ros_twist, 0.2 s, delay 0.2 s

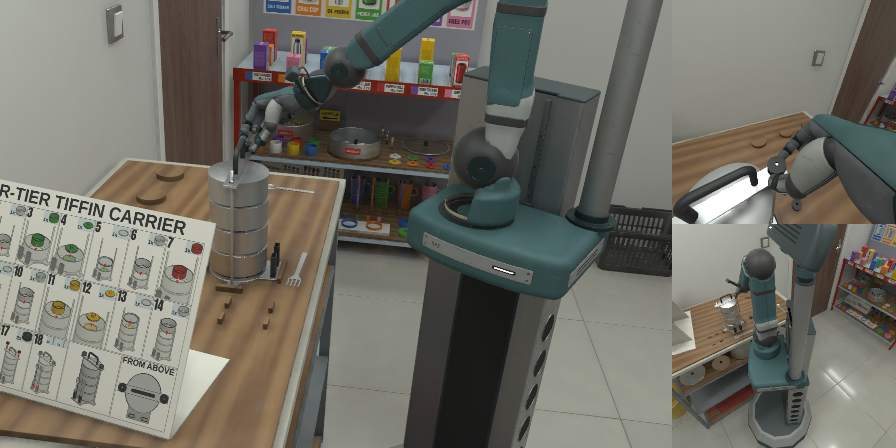R 232 -406 1149, 55 -19 -82, -33 -94 0, 12, tips 12 28 124, 15 66 125, 7 43 69. Base. Camera 1176 459 1620, -74 -51 -45, -59 80 6

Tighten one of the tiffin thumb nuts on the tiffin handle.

twist: {linear: {x: -0.001, y: -0.003, z: 0.001}, angular: {x: 0.04, y: 0.10, z: 0.06}}
gripper: {position: 0.017}
thumb: {thumb_x: 0.000, thumb_y: 0.000, thumb_z: 0.000}
index: {index_x: 0.000, index_y: 0.000, index_z: 0.000}
middle: {middle_x: 0.000, middle_y: 0.000, middle_z: 0.000}
cmd_vel: {linear: {x: 0.000, y: 0.000}, angular: {z: 0.00}}
